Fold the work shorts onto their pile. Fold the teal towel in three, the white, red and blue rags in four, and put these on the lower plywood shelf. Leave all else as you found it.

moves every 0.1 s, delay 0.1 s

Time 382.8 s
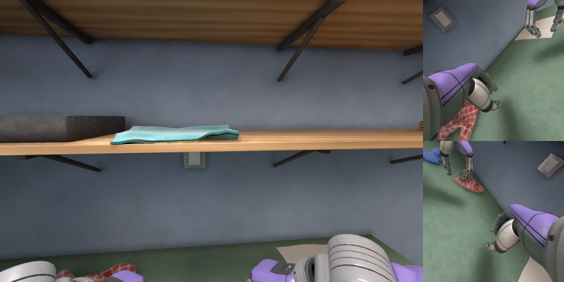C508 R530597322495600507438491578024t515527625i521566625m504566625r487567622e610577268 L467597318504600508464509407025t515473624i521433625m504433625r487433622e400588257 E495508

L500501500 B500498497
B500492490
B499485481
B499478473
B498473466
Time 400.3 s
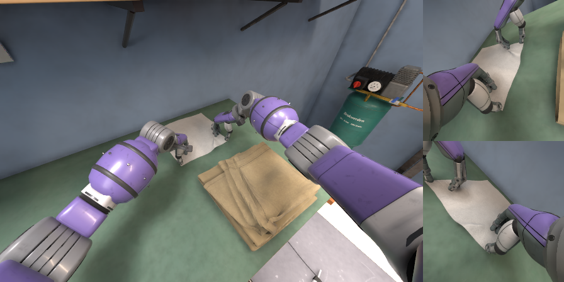C542 R515623394497600502418496557034t514522624i521571626m504571626r487572622e557566312 L476623363501600503486503401034t515478624i521429626m504429625r488428622e438580271 E482542

hold
hold
R500506500t501501500
Lt502500500
Rt501501500
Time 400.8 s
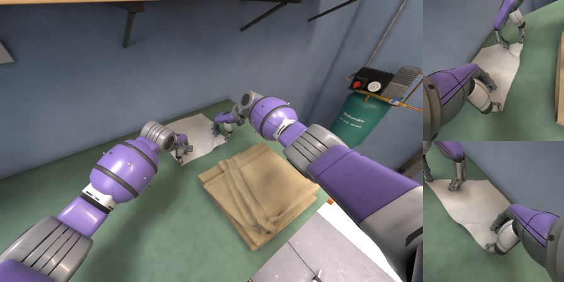C542 R515623394498600502418497557034t515522624i521571626m504571626r487572622e556566312 L476623364501600503485503401034t514478624i521429626m504429625r488428622e438580272 E482542

L499506500
hold
R500506500
Lt503500501
hold
Rt501502501 L500506500
R500507500499500499500 L500507500499500501500
R499507500498500498500 L500507500498500501500
R499507500 L500506500498500500500
Rt502501500 Lt503501501
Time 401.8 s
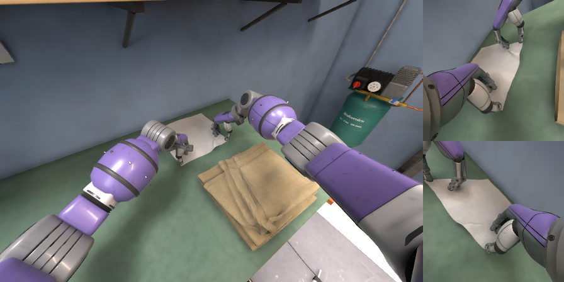C542 R515623394500600500418499557034t515522625i521571626m504571626r487572622e554564313 L476623364500600501485501401034t514477624i521429626m504429625r488428622e439580273 E482542

L500506500t503501500
R500506500500500500500t502502499m500501500
Ri500501500 Lt504501500
Lt504501500
Rm501501500
Rt502503500
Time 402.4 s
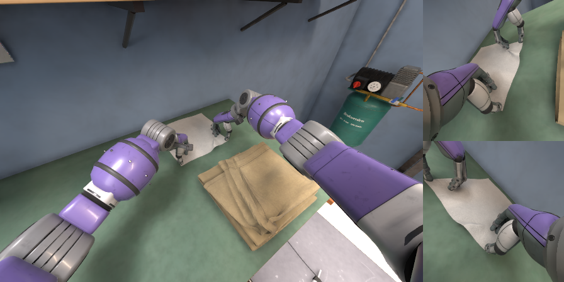C542 R515623394500600501418499557034t515521624i521571625m504571625r487572622e554564313 L476623364500600501485501401034t515478624i521429625m504429625r488428622e439580273 E482542

Rt501504500i500499500m500499500r500498500 Lt502498500i500502500m500502500r500503500
Rt501506500i500497500r500494500 L500506501t501493499i500504499r500507500
R499506501t501514497i500493498m500496499 L500506502t501485497i500509498m500504499
R497506501t502522494i500488497m500494498r500495500 L500506502t502477494i500512497m500506498
R496506502t502523493i500489497m500494498 L500505503i500510498r500502500
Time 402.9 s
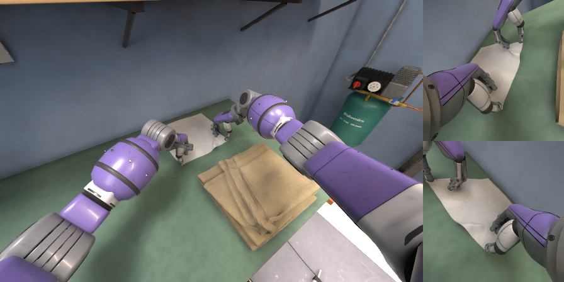C542 R515623395500600500418500557026t515526624i521566624m504568625r487566622e553564313 L476623364500600501485501401022t515470623i521435624m504431625r488434622e439579273 E482542

R497504502m500495499r500497500 L500505503t501488496i499507498m501506499r500503500
R498503501t500506498i500496499m500497500r500497500 L500505502t501495499i499506499m500505500r500504500
R498504501t500504500i499496500m500498501r500497500 Lt500497500
R498504501t500505499m500498500 L499505501t500497500i500505499m500503500r500503500
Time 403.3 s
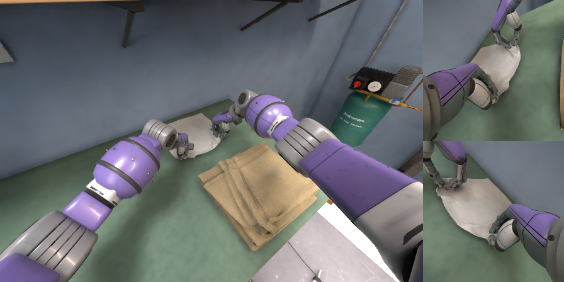C542 R514624395499600501418499557003t516542619i521559623m504562623r487563622e550562314 L477624366500600501485501401000t516455619i520443623m504438623r488438622e440579274 E482542

R498505501t500506499i500495499m500497500r500497500 L499506502t500496499i500505499m500504500r500504500
R498506501t501508498i500494498m500497500r500497500 L499506503t501496499i500506499
R497506502m500497500 L499506502m500503500r500503500
R497505502i500493499m500497500r500498500 L499506502t501494498i500505499m500503500r500503500
